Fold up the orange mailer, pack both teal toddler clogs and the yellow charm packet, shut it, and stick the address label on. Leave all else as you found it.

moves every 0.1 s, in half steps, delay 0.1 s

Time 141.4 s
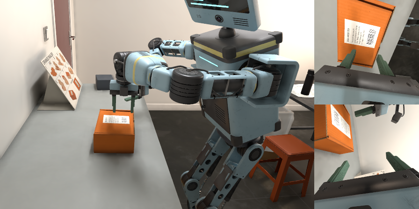C523 R470603538424507435495400495110e507570645 L475608484499600500599501510076e529557430

L502448449501500499534
L502460460
L502480479
hold
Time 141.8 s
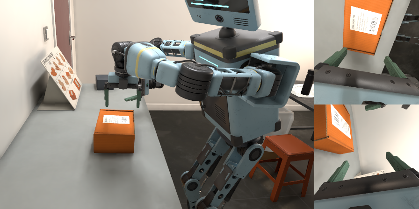C523 R471603538424507435495400495110e507570645 L475599476500600501599500510110e533552425

hold
hold
hold
hold
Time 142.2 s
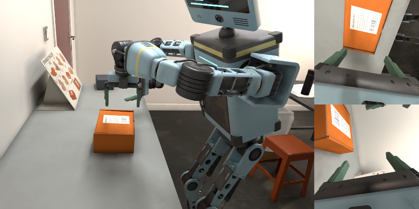C523 R470603538424507435495400495110e507570645 L475599476500600501599500510110e533552425

hold
hold
hold
hold
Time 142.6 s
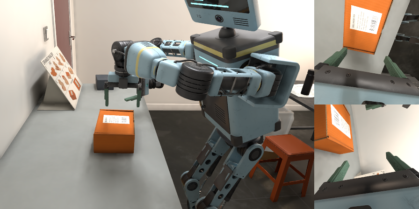C523 R470603538424507435495400495110e507570645 L475599476500600501599500510110e533552425

hold
hold
hold
hold
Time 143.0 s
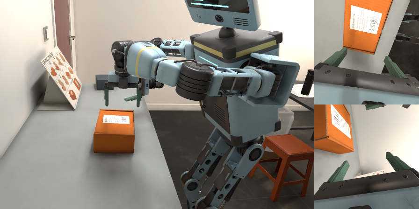C523 R470603538424507435495400495110e507570645 L475599476500600501599500510110e533552425

done
